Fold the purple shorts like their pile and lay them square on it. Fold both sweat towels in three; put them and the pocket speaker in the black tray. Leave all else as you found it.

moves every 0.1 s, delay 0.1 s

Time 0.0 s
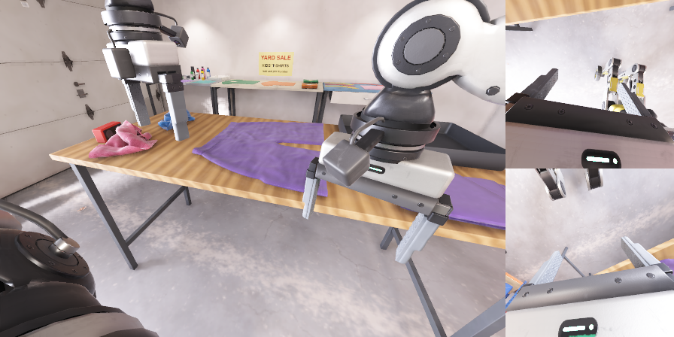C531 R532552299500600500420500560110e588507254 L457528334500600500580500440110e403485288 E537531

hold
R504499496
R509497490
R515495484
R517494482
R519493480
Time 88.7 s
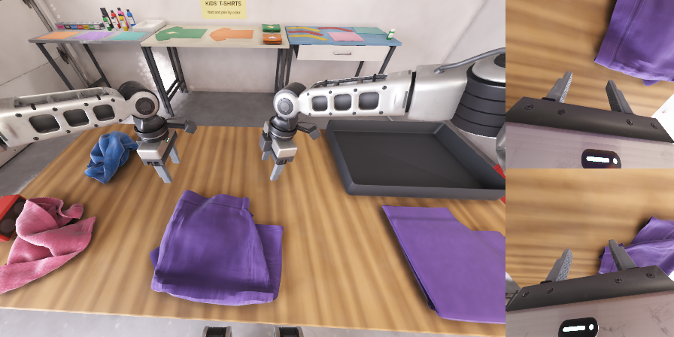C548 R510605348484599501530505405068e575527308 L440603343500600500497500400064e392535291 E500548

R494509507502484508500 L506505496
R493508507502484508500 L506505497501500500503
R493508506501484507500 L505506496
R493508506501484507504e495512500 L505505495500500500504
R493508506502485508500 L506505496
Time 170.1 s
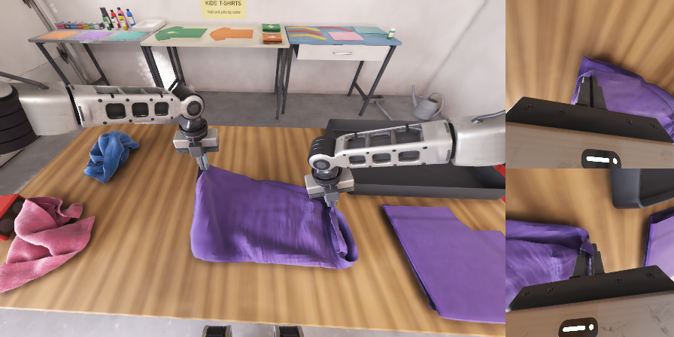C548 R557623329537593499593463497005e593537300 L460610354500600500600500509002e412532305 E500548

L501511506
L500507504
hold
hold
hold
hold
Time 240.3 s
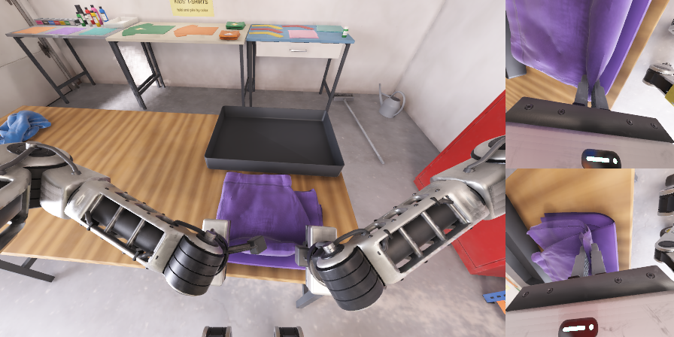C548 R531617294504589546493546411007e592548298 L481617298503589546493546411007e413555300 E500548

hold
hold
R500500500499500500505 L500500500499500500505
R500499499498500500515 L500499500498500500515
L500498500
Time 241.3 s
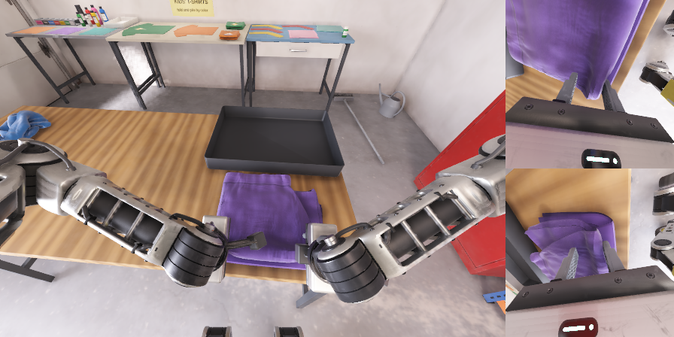C548 R531616294503591542493542410045e593546298 L480616298503591542493542409044e412554300 E500548

R500499500
hold
hold
hold
B496500500
B485500500
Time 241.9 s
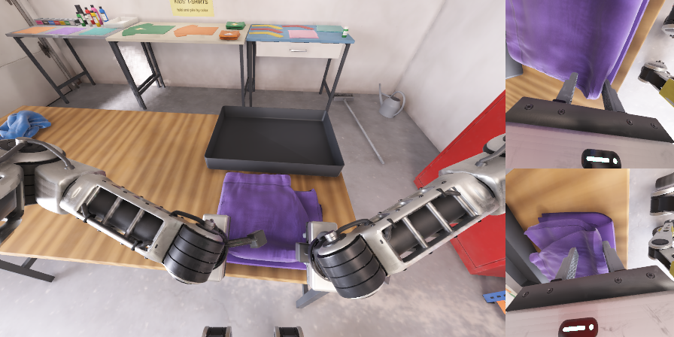C548 R531616294503591540493540409045e593546298 L480616298503591541493541409044e412553300 E500548

B470500500
L500499498500500500500 B455500500
B446500501
B442500501
B445500501
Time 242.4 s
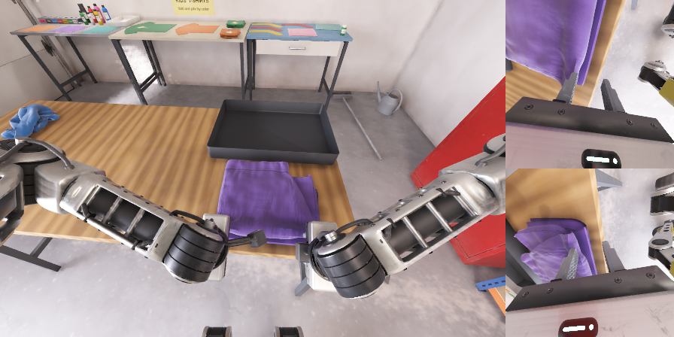C548 R531616294503591540493540409045e593546298 L480616298503591540493540409044e412553300 E500548

B452500500
B464500500
B479500500
hold
hold
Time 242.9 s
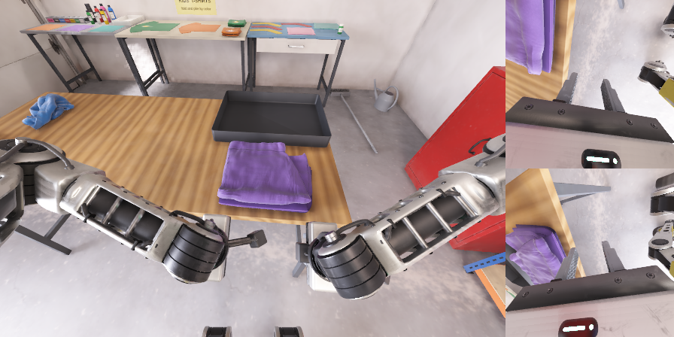C548 R531615294503591541493541409045e593546299 L480615298503591541493541409044e412553301 E500548

hold
hold
hold
hold
R500498502499503501500 L500498502499497499503
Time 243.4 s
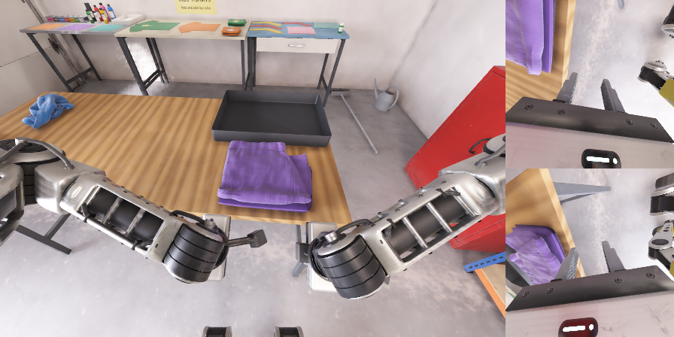C548 R531616294503591540493540409045e593546298 L480616298503591540493541409044e412553300 E500548

R501495504497505502504 L500495504497495499505
R501494506497506502500 L499494506496493498500
R501494507497507503500 L499494507496492498503
R501494508496508503503 L499494507496491498500
R501493508495509503506 L500493507495491498503
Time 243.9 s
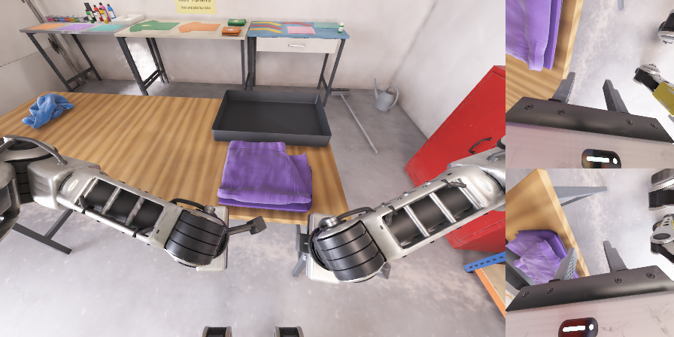C548 R531613296504593536484536408049e596544297 L480613300502593536503536407052e411552300 E500548

R500492508495510503500 L500492508495491497500
R500492509495510503504 L499492509495490497504
R500493510495510504500 L499493509494489497500
R501493510495511504504 L500493509494489497504
R501494510495512504500 L501494510494488497500
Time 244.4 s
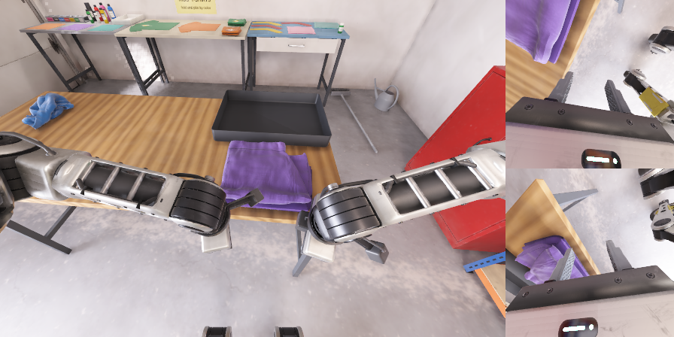C548 R531609301503596527466526410059e599540295 L480609304501596527521526406059e408550300 E500548

R500495511494512504500 L501495511494487497500
R500496511495513504500 L500496511494486497500
R500497512496514503500 L500497512495486498500
R499497513496516502500 L501497513496485499500
R499497514497516502500 L502497514497484499500
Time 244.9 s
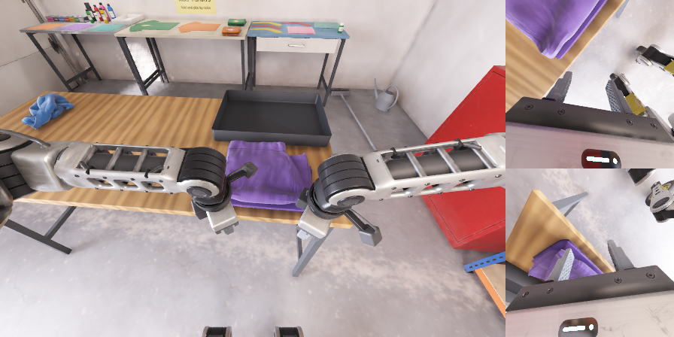C548 R531607307502599517444515419063e601539294 L480607310501599517545515412063e408550299 E500548

R499498515498517502500e498497503 L502498515498483498500
R499498516498517502500 L502498515498483498500
R498498516497517502500 L502498516497483499500
R498498516497517502500 L502498516497483499500e507498504
R498499516498517501500 L503498516497483499500e507498504
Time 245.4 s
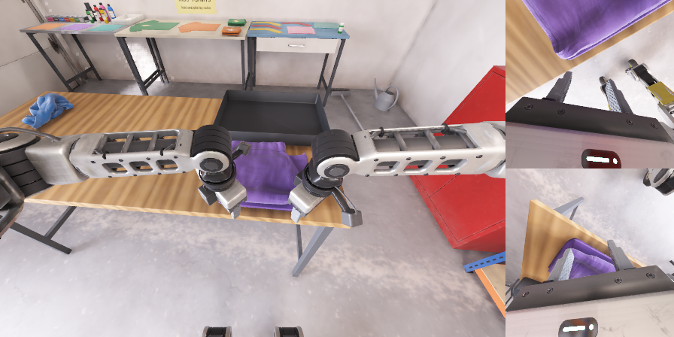C548 R531605315503599511421509439063e599538295 L481605318499599511570509429063e411551301 E500548

R498498515498517501500 L503498515498483499500e506500503
R498498514497517502500 L502499515498483499500e507501503
R498499513497517502500 L503499514497483498500
R498500512498516502500 L503499513497483498500
R498499511498516501500 L502499511497484499500
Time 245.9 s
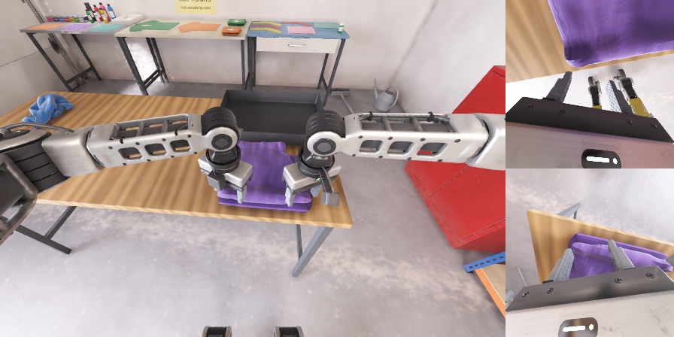C548 R530604323502600505406504467063e596539297 L482604326498600505589504454063e414550302 E500548

R498499510498516501500 L502499509498485499500
R498500508498515502500 L502500508498485499500
R499501506498513502500 L502501507498487499500
R499501505499510501500 L502501506499490499500
R499503505499507500500 L501504505499493500500
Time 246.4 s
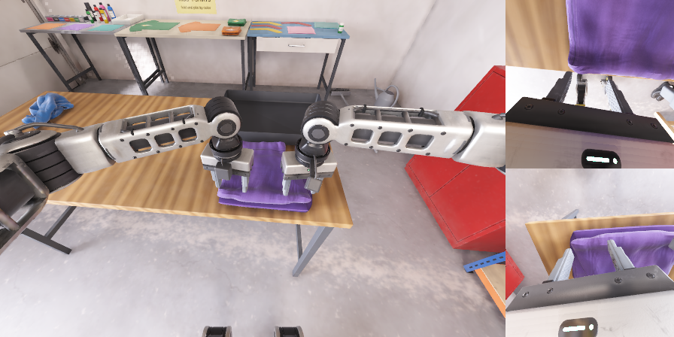C548 R529604327500600500400500494063e594540298 L484604331500600500598500481063e417551303 E500548

R500506504500504500500 L501506504500496500500
R500509503500503500500 L501509503500497500500
R500510502500503500500 L501510503500497500500
R499510502500502500500 L500510503500497500500
R499510502500502500500 L500510503
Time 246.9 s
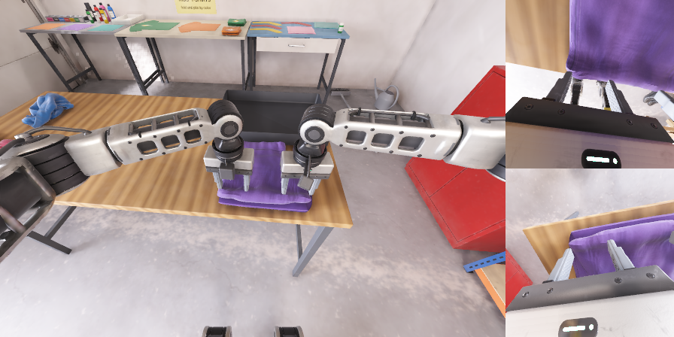C548 R528608329500600500400500504063e593542299 L484608333500600500599500490063e419553303 E500548

R500510501500502500500e498501501 L501510502500498500500
R500508501500502500500 L501508501500498500500
R500504501
L500501500
hold
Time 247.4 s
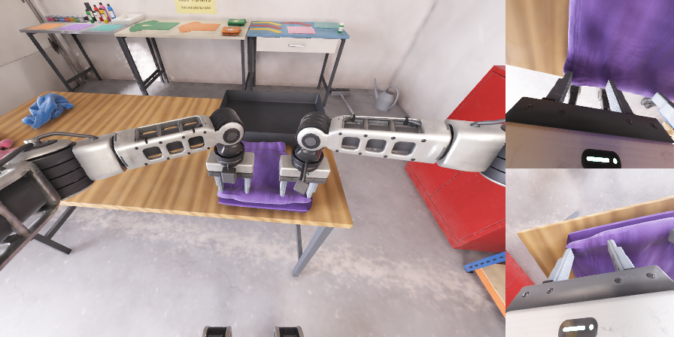C548 R528612330500600500400500507063e592543299 L484612334500600499600500493063e420555303 E500548

hold
R500501500 L500502500
R500504499 L500504500
R500506499 L500505499
R500506499 L500506499
R500506499 L500506498
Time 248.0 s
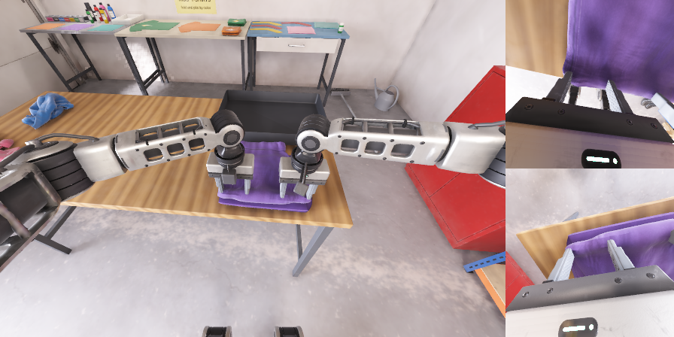C548 R528614330500600499400500507063e592544299 L484613334500600500600500493063e420556302 E500548

R500506499 L500506498
R500506499 L500506499
R500506499 L500506499
R500506499 L500506499
R500506499 L500506499
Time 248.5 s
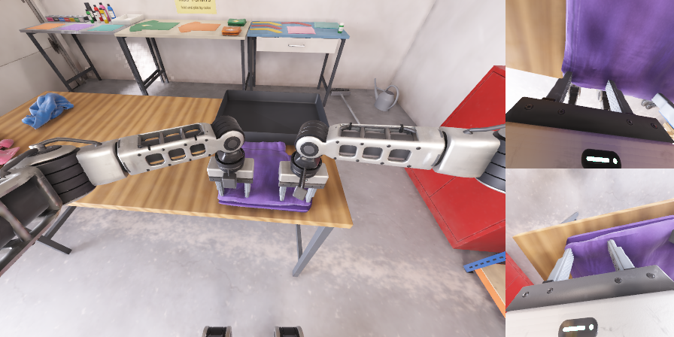C548 R528617329500600500400500507063e592546299 L484617333500600500600500493063e420557302 E500548

R499505499 L500506499
R499505499 L500506499
R500506499 L499506499
R500507499 L499507499
R500507499 L500507499
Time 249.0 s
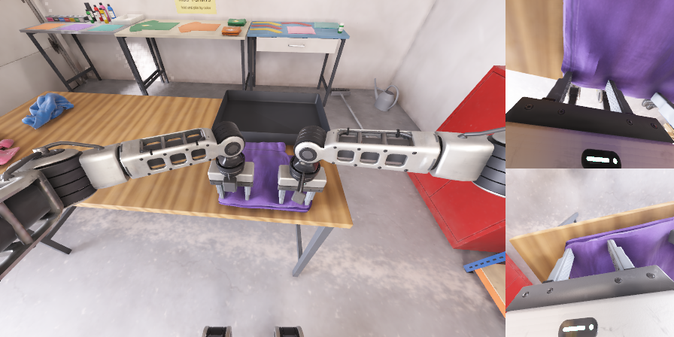C548 R528620329500600500400500507063e591547299 L484620333500600500600500493063e420559301 E500548

R500506499 L500507499
R501507499 L500507499
R501508499 L499508499
R501507499 L499508499
R500499501 L500499501
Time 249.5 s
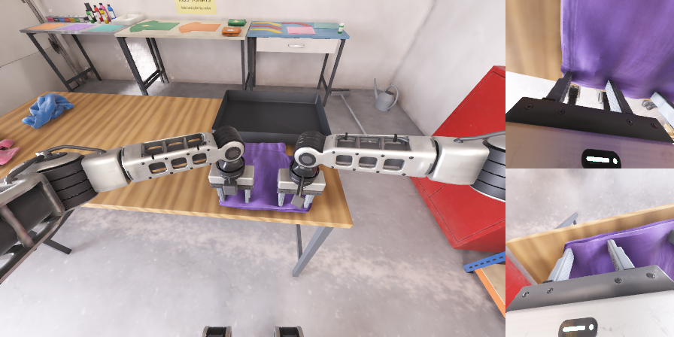C548 R528622328499600500400499507063e591549298 L485622332500600500600500493063e420560301 E500548

L499498502
hold
hold
hold
hold
R501497500 L499497501
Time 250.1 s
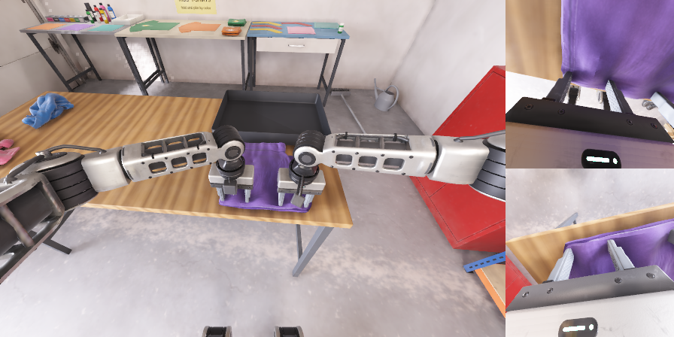C548 R528622328500600500400500507063e591549298 L484622332500600500600500493063e420560301 E500548

R501493500 L499493500
R501489500 L499490500
R500488500 L500488500
R500486499 L500486500
R501486499 L500486500
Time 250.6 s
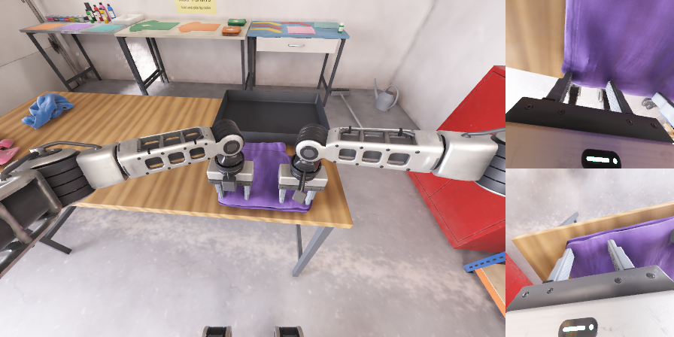C548 R528617328500600500400500507063e592547298 L484617332500600500600500493063e419558301 E500548

R501485499 L499485499
R501485499 L499484499
R501484498 L498485499501500500500
R502485498501500500500 L498486498
R504485497 L496485498
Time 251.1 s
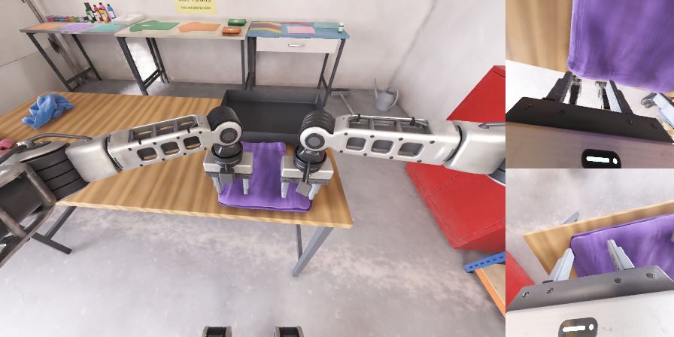C548 R529609327500600500400500507063e594543298 L483609332500600501600500493063e418555302 E500548

R507485496 L493484497
R509485494 L489485495
R512485493 L486486494
R516485491 L482486493
R518486490 L479485492
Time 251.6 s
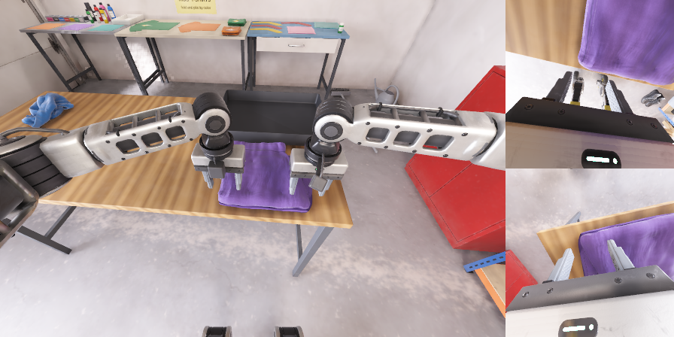C548 R533601324500600501400500507063e598540295 L478601329500600501600500493063e413552301 E500548

R521486488e518490485 L475486491
R523487487e519488483 L472487491
R525488486 L471488490
R526489486 L470489489e473490484
R527489486 L469489488
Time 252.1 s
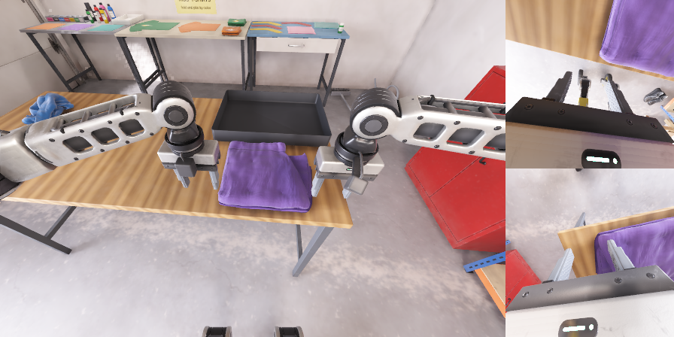C548 R545594318500600501400500507063e609535287 L464594324500600501600500493063e400549295 E500548

R527490486 L468490488
R526492486 L469491489
R525493486 L470493490
R524493487 L472494490
R523494488 L473495490
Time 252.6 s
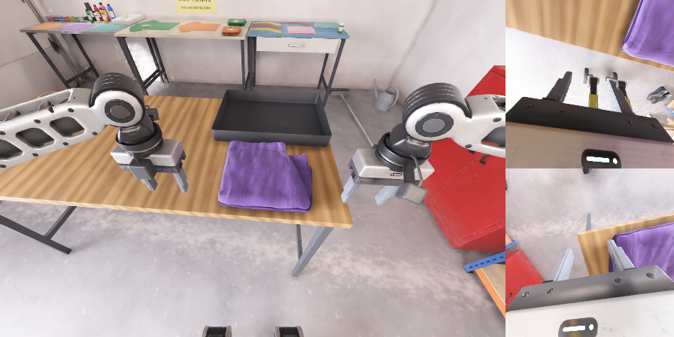C548 R559589310500600501400500507063e619532272 L448589318500600501600500493063e387544284 E500548

R521496489 L476495491
R518496491 L479496493
R510498494 L488498496
hold
hold
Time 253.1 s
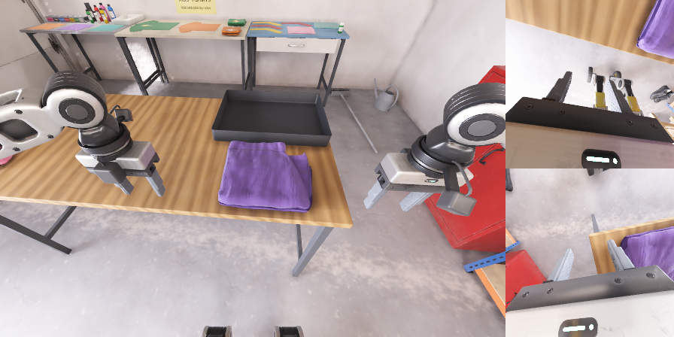C548 R568587306500600501400500506063e624531261 L438587315500600501600500493063e379541274 E500548

R500500501
L499500500
hold
R500500500 B500500502
B501500506
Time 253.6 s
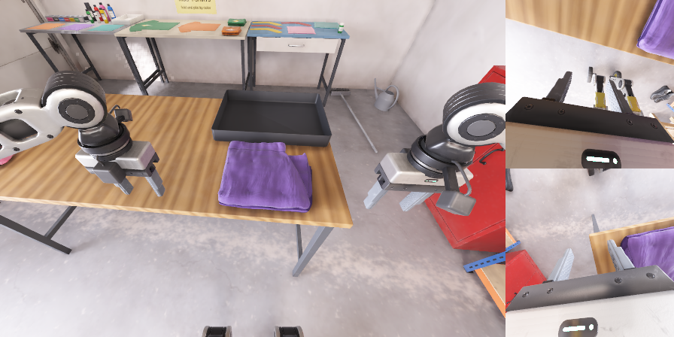C548 R568587306500600500400500507063e624531261 L438587315500600501600500493063e379541274 E500548

B502500513
B503500521
B504500529
B506500536
B507500542
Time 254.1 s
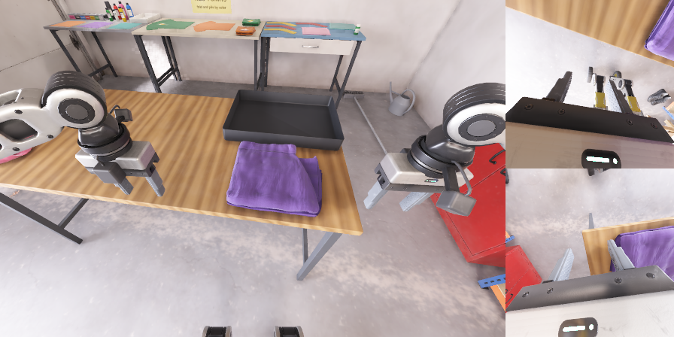C548 R568587306500600501400500507063e625531259 L438587315500600501600500493063e379541275 E500548

R499500501 B507500549
B508501555
L499500499 B509501560
B510501565
B510500570
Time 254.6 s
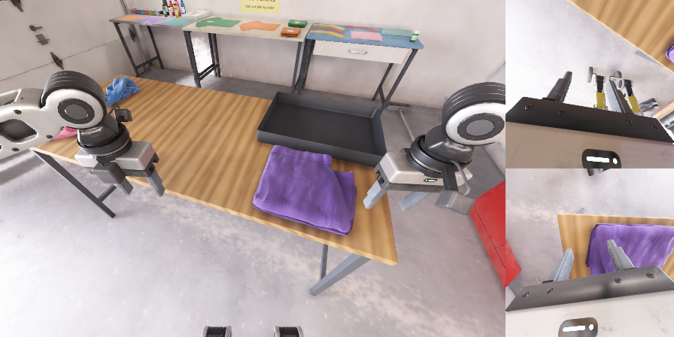C548 R568587306500600500400500507063e625531257 L438587314500600501600500493063e380541276 E500548

R500500500 B511501574
L500500500500499500500 B511501577
L499500500 B512501580
B512501583
R500500500 B513501585
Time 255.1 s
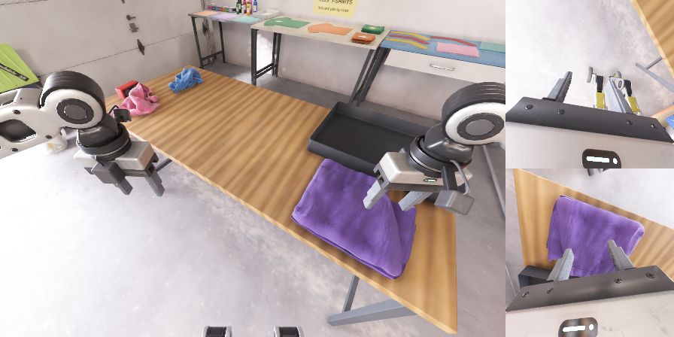C548 R568587306500600500400500507063e625531256 L437587314500600501600500494063e380541276 E500548

B513501586
B513501586
B512501585
B512501585
B512501583
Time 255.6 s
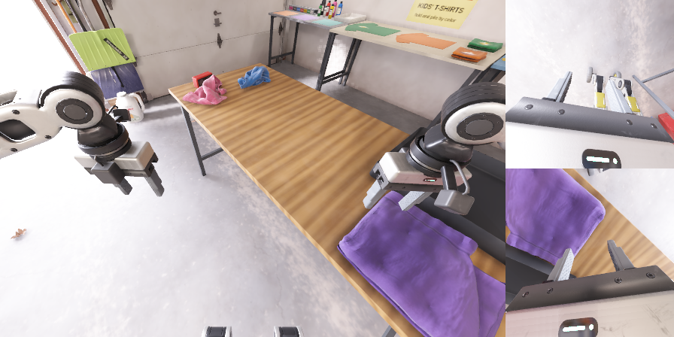C548 R568587306500600500400500507063e625531256 L437587314500600501600500494063e380541276 E500548

B512501581
B512501578
B511501575
B510500571
B510500567
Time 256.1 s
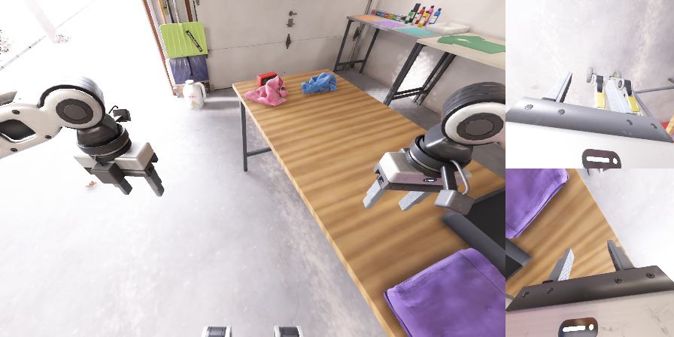C548 R568587306500600500400500507063e625531257 L437587314500600501600500494063e380541276 E500548

B509500561
B508501556
L501500500 B507501550
B507500544
R501500500 B506500537
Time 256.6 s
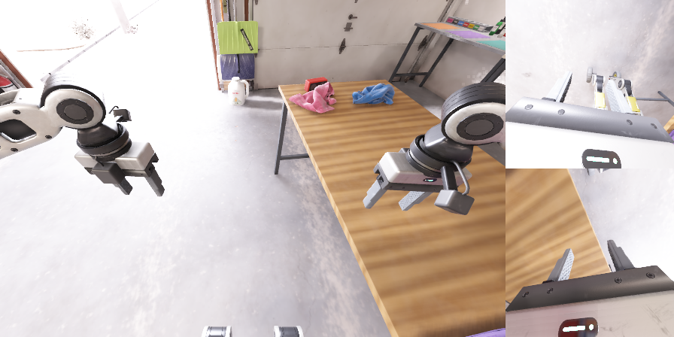C548 R568587306500600500400500507063e625531259 L438587314500600501600500494063e380541275 E500548

B505500530
R500500499 B503500523
R500500499 L500500500 B502500516
R501500499 L501500501500501500500 B501500508
B502500502
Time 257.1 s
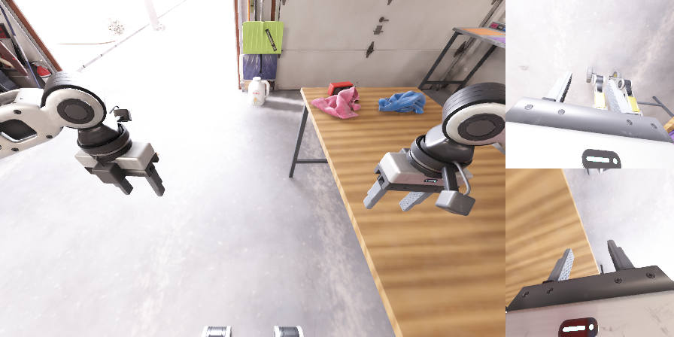C548 R568587306500600500400500507063e624531260 L438587315500600501600500494063e379541274 E500548

B506500500
B514500500
B522500500
B529500500
B535500500
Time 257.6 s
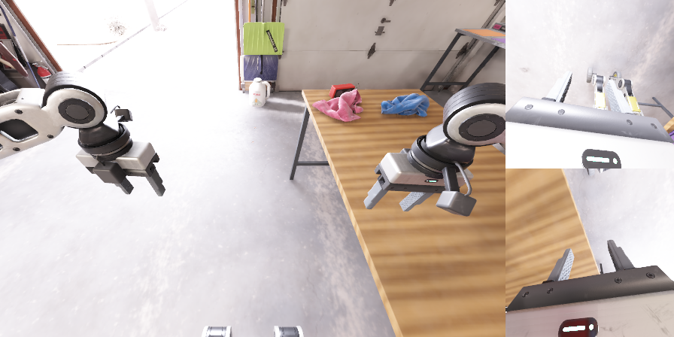C548 R568587306500600501400500507063e624531259 L438587315500600501600500493063e379541272 E500548

L500500500 B541500499
B547500499
B553500499
B558500500
B562500500
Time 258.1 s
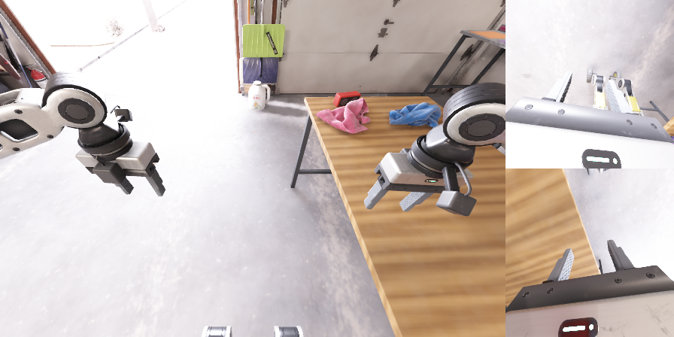C548 R568587306500600501400500507063e624531258 L438587315500600501600500493063e379541271 E500548

B566500499
B569500499
B571500499
B572500499
B573500499
